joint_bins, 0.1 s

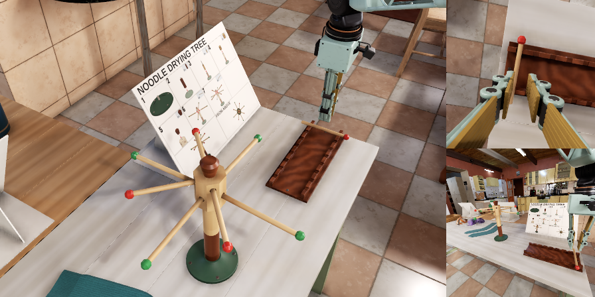R joints 35 68 47 1 66 -38, 903 -601 104, -1 2 -100, -5 100 2, 23. Torso joints 143. Camera 653 400 856, 38 -63 -67, -86 -51 0

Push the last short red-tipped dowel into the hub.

128 129 127 128 128 129 34 128
